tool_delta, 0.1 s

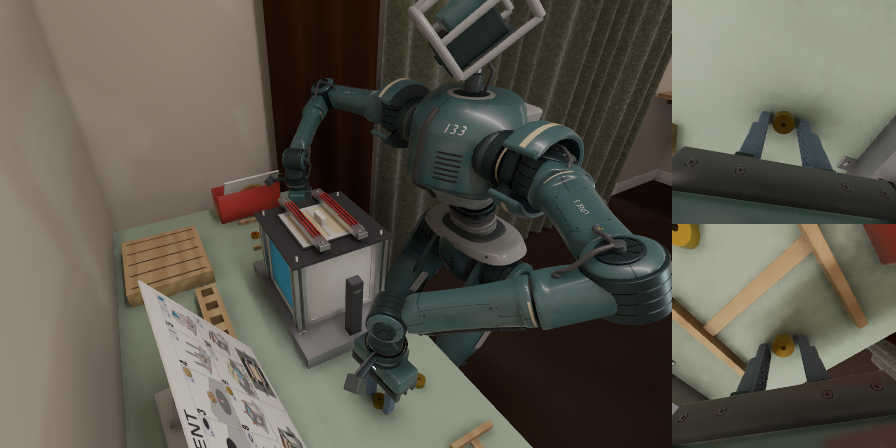R -120 639 1020, 0 100 0, -6 0 100, 36. L 78 639 412, -1 100 0, -61 -1 80, 36. Base. Camera 626, 0 54 84, 100 0 0

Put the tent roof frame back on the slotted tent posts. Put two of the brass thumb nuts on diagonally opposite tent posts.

R500500499500500500480 L500500500500500500480 B500500500
